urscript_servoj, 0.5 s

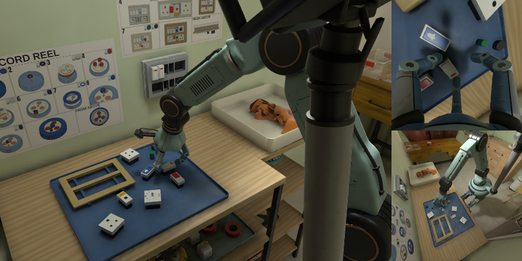R joints -14 17 105 -14 30 84, 517 115 44, 32 1 -95, 48 -86 15, 62, tips 0 -39 146, 34 20 146, -34 19 147. Torso joints 149. Base. Camera -199 530 663, 68 -51 -53, -59 -81 1
servoj([-0.2491, 0.2921, 1.8298, -0.2357, 0.5225, 1.4619])
rq_move(143)
set_thumb([0.000, -0.039, 0.146])
set_index([0.034, 0.020, 0.146])
set_middle([-0.034, 0.019, 0.147])
set_torso([0.149])
set_base([0.000, 0.000, 0.0000])

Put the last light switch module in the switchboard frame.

rq_move(191)
set_thumb([0.000, -0.025, 0.147])
set_index([0.022, 0.013, 0.147])
set_middle([-0.021, 0.012, 0.147])
set_base([0.000, 0.000, 0.0001])
